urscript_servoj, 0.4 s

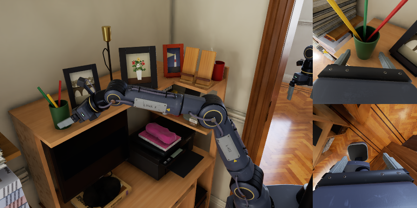R joints -12 12 10 73 -21 102 19, 420 -200 506, 0 0 -100, 0 -100 0, 110. L joints 58 10 -25 50 11 43 -11, 193 849 587, 24 82 -52, 96 -28 0, 88. Torso joints 548. Camera -558 597 1034, 88 -7 -48, -9 -100 -1
servoj([-0.2145, 0.2131, 0.1703, 1.2733, -0.3672, 1.7812, 0.3286]) # right
rq_move(0) # right
servoj([1.0079, 0.1754, -0.4414, 0.8690, 0.1982, 0.7563, -0.1980]) # left
rq_move(51) # left
set_torso([0.548])

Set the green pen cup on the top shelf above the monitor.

servoj([-0.2154, 0.2145, 0.1707, 1.2723, -0.3672, 1.7814, 0.3297]) # right
servoj([0.8685, -0.1206, -0.3881, 1.1957, -0.1163, 0.7020, -0.0417]) # left
